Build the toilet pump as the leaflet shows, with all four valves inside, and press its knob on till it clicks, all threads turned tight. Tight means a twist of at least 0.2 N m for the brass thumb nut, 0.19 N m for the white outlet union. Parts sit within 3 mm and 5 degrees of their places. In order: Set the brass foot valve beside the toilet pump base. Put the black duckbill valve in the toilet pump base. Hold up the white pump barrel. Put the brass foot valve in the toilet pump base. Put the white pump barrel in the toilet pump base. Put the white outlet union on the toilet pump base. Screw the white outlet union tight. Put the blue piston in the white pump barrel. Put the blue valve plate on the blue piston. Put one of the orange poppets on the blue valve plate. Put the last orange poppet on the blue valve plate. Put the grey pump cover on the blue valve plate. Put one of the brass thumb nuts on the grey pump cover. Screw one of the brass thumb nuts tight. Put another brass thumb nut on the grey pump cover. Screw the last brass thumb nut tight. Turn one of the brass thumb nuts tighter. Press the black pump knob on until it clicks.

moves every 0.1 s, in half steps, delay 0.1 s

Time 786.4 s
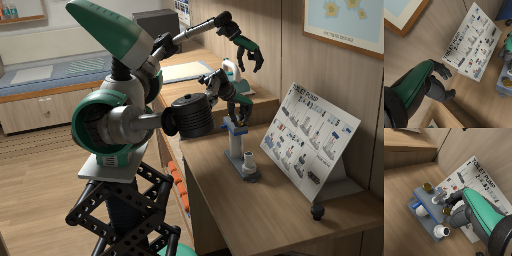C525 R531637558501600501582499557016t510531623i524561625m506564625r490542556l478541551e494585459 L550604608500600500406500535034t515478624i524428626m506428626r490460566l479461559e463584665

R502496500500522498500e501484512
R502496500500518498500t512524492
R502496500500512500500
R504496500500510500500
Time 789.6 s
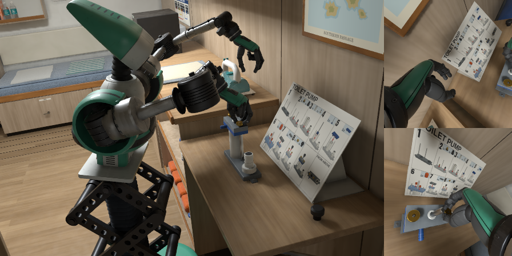C525 R532636559502600501595499469012t515534624i524555623m507566626r490543556l478541551e498578481 L550604609500600500406500535034t515478624i524428626m506428626r490460566l479461559e463584665

R499500484498510500500i499499500m498482492
R499498484498510500500
R499498484498510502500
R499500484500510500500
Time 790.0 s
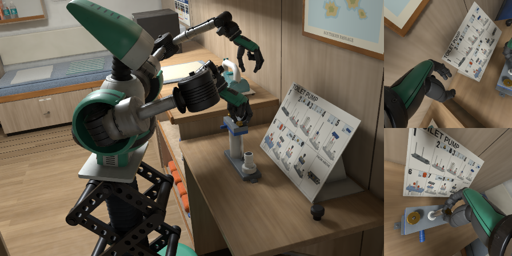C525 R532636560502600501593499464012t515534624i523555623m507566626r490543556l478541551e498579483 L550604609500600500406500535034t515478624i524428626m506428626r490460566l479461559e463584665

R499500484500510500500
R499500484498510500500
R499500484498510502500
R499500484498510502500
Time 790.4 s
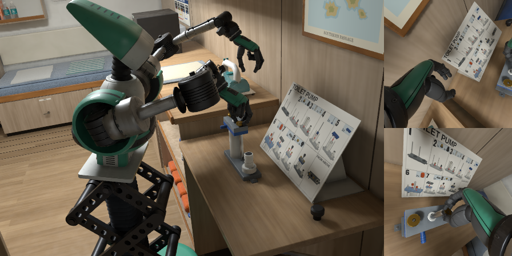C525 R532636559502600501591499459012t514533624i523555623m506566626r490543556l478541551e498579483 L550604609500600500407500535034t515478624i524428626m506428626r490460566l479461559e463584665

R499500484498510502500
R497500484498510500500t498522491i499500500
R497500484498510500500
R497500484498514500500
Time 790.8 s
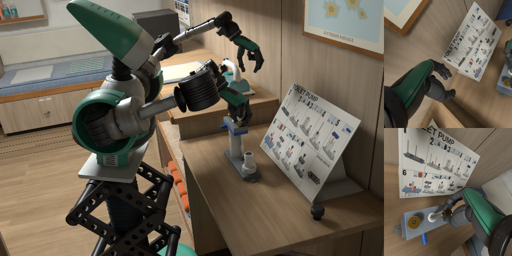C525 R532636559502600501589499454012t514533624i523555624m506566626r490543556l478541551e498579485 L550604609500600500406500535034t515478624i524428626m506428626r490460566l479461559e463584665

R499500484498518502500
R497500484498518502500
R497500484498514502500
R497500484498510502500t501522491i500502500m499481491
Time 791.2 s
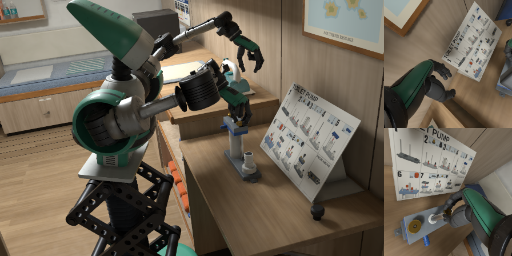C525 R532636559502600501584499446012t512533624i523555623m506566626r490543556l478541551e499579488 L550604609500600500406500535034t515478624i524428626m506428626r490460566l479461559e463584665

R497500484498510502500
R495500484498510500500
R497502486500508500500t502523492i499498500m499483492
R498508490500506502500t505519493i499494498m500490496
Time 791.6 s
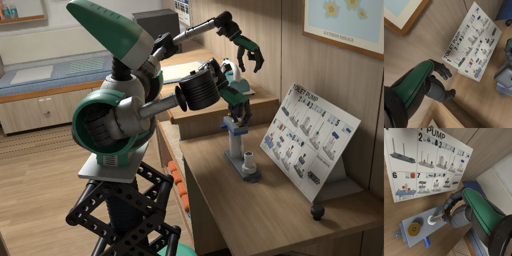C525 R532635558502600501581499442010t512535623i523558624m506563624r490543556l478541551e498579488 L550604609500600500407500536034t515478624i524428626m506428626r490460566l479461559e464584665

R498510494t505518493
Rt505519492i499493497m500490496
hold
hold
R500500498500500500500
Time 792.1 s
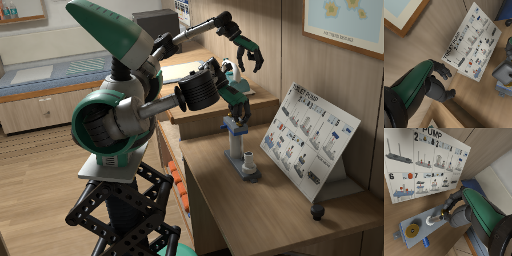C525 R532635558502600501580499440008t513537622i524557624m507562624r490543556l478541551e499580488 L550604608500600500407500536034t515478624i524428626m506428626r490460566l479461559e464584665

hold
hold
hold
R500500500
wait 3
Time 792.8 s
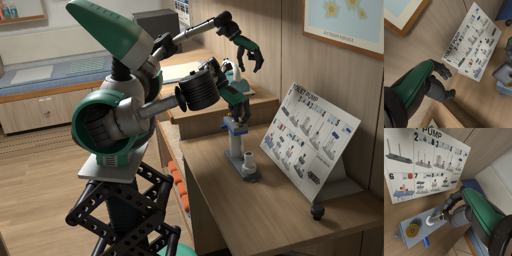C525 R532635558502600501580499440008t513537623i524557624m507562625r490543556l478541551e499580488 L550604608500600500407500535034t515478624i524428626m506428626r490460566l479461559e463584665

R500504498t504518493i498494498m499490496
R498510496498498500500t504510496i499499499m499495497r500499502l500500501
Rt503496501i500508501m499503500r500498506l501498506
R498510496498498502500t502486502i501513502m500508501r500496507l501498507
R500510496t502484502i501513502m500508501r500498507
